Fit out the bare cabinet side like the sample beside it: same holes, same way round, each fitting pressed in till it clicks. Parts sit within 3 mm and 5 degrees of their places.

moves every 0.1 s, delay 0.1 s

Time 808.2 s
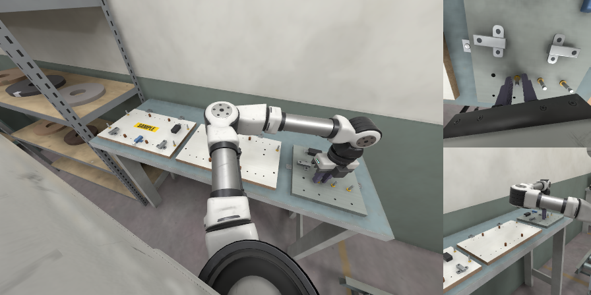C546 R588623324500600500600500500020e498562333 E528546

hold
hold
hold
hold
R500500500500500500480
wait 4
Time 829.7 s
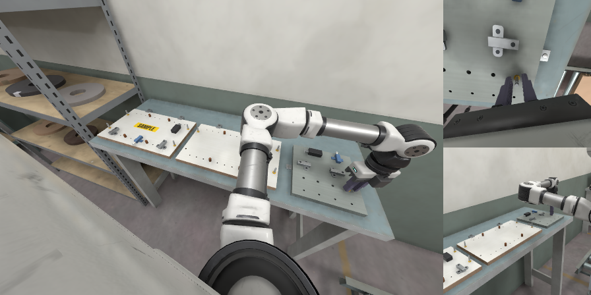C546 R611623315500600500600500500020e522563332 E528546

hold
R500500500
hold
hold
R500500500500500500480
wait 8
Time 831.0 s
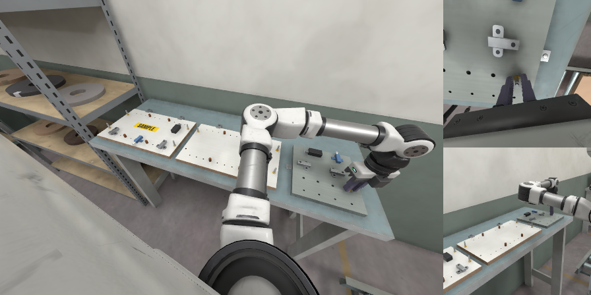C546 R611623315500600500600500500010e522563332 E528546

hold
R500496500
R500490500
R498481501
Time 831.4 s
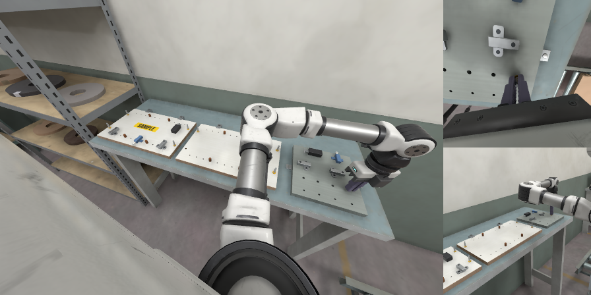C546 R611622315500600500600500500006e522563332 E528546

R494473502
R486473505
R476481508
R464491512
